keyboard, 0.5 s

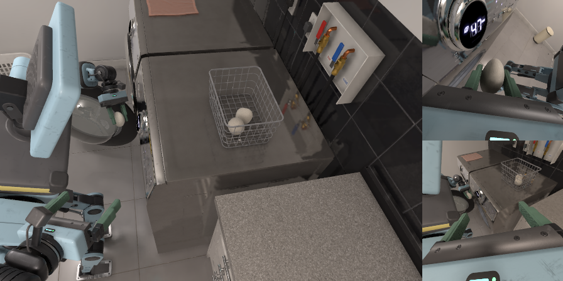R -203 566 230, 24 44 87, 97 -17 -18, 110. L -312 968 777, 31 64 -71, -77 -26 -58, 44. Camera 1609, 8 81 58, 100 -9 0

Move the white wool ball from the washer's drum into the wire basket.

L> d47 r109 s9 k4 e4 l4 x4
